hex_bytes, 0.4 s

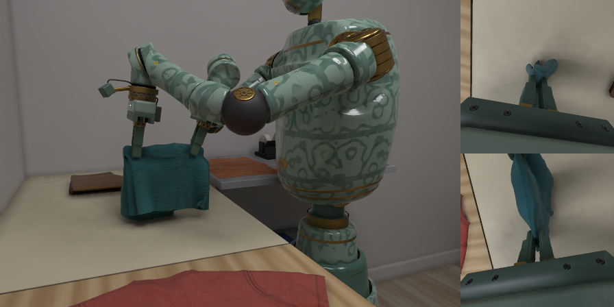R -91 146 900, -35 92 -14, -38 0 93, 9. L -222 142 845, -14 99 -6, -38 0 92, 7. Base. Camera 1125, 0 17 99, 100 0 0

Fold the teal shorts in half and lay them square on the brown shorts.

9267F675B804863800F308F27FA7157F98657FCF57800800800
